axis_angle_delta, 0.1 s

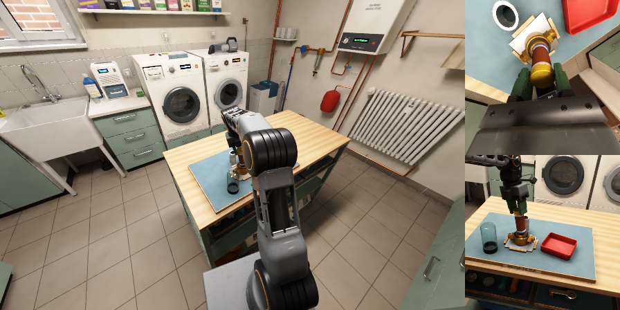R 567 -80 180, -4 -23 -97, -16 -96 24, 39. Camera 21 140 656, 72 -23 -66, -31 -95 0

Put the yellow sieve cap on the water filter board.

position: -0.1 0.2 0.4; rotation: -0.98 0.17 -0.13 0.6; gripper: 3.0
